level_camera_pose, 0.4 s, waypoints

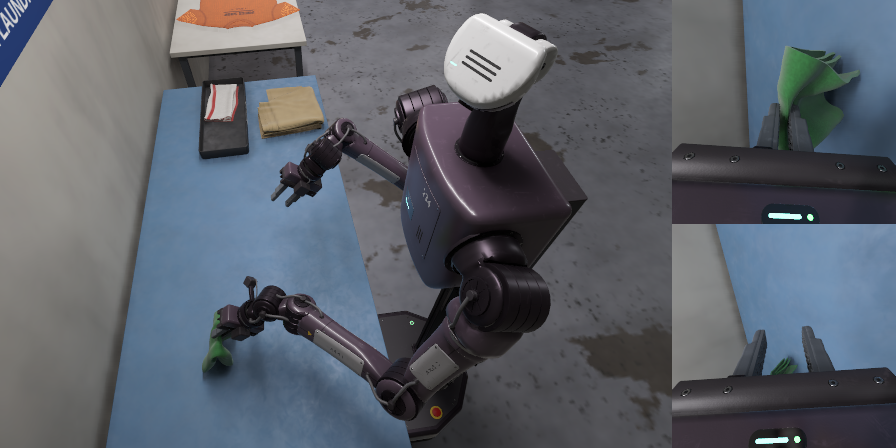R -158 841 728, -64 77 -8, 76 64 10, 39. L -308 975 376, -73 67 -10, 67 74 10, 9. Base. Camera 1105, 0 80 60, 100 0 0
R461710432436577492576564510039 L423744344427567490567574510009 B500500500

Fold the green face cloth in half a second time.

R461711432436576493576565510039 L426747344427567490567574509001 B500499500
